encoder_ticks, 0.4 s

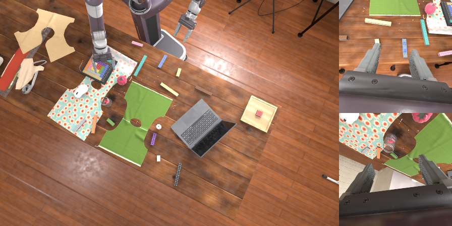R joints 86 15 31 114 -59 -15 3, 138 -597 1108, 25 -45 -86, 50 82 -28, 94. L joints -32 15 55 99 121 45 8, 328 -137 1078, 10 -77 -63, -99 -9 -5, 62. Torso joints 880. Base. Camera 718 -656 2226, -10 10 -99, 74 67 -1
3025,2221,2396,3340,1382,1881,2079,94,1686,2219,2671,3176,3427,2555,2143,62,880,0,0,2048

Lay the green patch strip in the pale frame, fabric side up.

2967,2290,2416,3183,1362,2018,1978,94,1475,2230,2694,3108,3692,2508,2159,62,880,0,0,2048
